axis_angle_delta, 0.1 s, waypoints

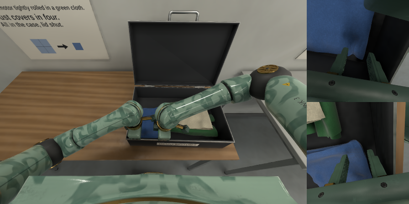R 330 -40 61, 7 6 -100, -100 3 -6, 39. L 332 72 62, 4 -5 -100, -100 3 -4, 40. Base. Head 0 54. Camera 119 0 625, 58 0 -81, 0 -100 0

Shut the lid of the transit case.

right position: -0.1 0.0 2.1; rotation: 0.56 0.83 -0.05 0.8
left position: 0.2 -0.1 2.1; rotation: 0.90 0.01 -0.43 0.3
base: 0.0 0.0 0.0
